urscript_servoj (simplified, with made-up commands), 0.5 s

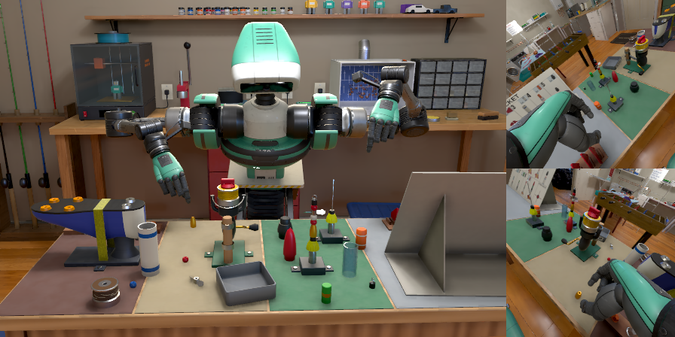R joints 131 95 -108 133 -81 56 -159, 438 -224 93, -13 29 -95, 92 39 -1, 17, tips 15 24 124, 15 70 126, 7 43 74, -10 40 66, -21 39 59. L joints 130 98 -76 128 108 -82 24, 406 298 236, -3 -18 -98, -97 26 -1, 15, tips 16 -26 124, 15 -68 126, 7 -43 74, -10 -40 66, -21 -39 60. Torso joints 125. Base. Camera 1652 20 545, -96 -4 -29, -4 100 -1
right: servoj([2.2938, 1.6582, -1.8817, 2.3224, -1.4187, 0.9807, -2.7831])
right: rq_move(209)
right: set_thumb([0.015, 0.024, 0.124])
right: set_index([0.015, 0.070, 0.126])
right: set_middle([0.007, 0.043, 0.074])
right: set_ring([-0.010, 0.040, 0.066])
right: set_little([-0.021, 0.039, 0.059])
left: servoj([2.2773, 1.7168, -1.3203, 2.2402, 1.8876, -1.4331, 0.4116])
left: rq_move(216)
left: set_thumb([0.016, -0.026, 0.124])
left: set_index([0.015, -0.068, 0.126])
left: set_middle([0.007, -0.043, 0.074])
left: set_ring([-0.010, -0.040, 0.066])
left: set_little([-0.021, -0.039, 0.060])
set_torso([0.125])
set_base([0.000, 0.000, 0.0000])

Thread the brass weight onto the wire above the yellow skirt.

right: servoj([2.2078, 1.6147, -1.9596, 2.3067, -1.4844, 0.8312, -2.7972])
right: set_index([0.015, 0.071, 0.126])
right: set_middle([0.006, 0.043, 0.074])
left: servoj([2.3706, 1.7132, -1.3669, 2.2263, 1.9020, -1.4941, 0.4012])
left: set_thumb([0.016, -0.027, 0.124])
left: set_index([0.015, -0.068, 0.125])
left: set_little([-0.022, -0.039, 0.059])
set_base([0.000, 0.000, 0.0001])
